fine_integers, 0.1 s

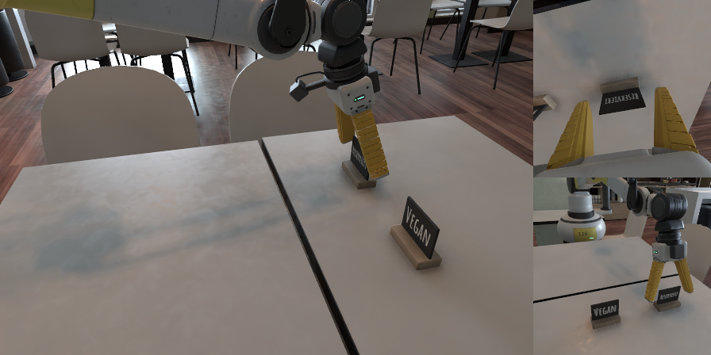R 895 141 791, 29 0 -96, 0 100 0, 111. Camera 601 -419 1149, 16 82 -55, 98 -21 -2
89463,14118,79099,19,28460,19,11096

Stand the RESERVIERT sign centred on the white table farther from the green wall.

89479,14124,79001,23,28453,33,11098
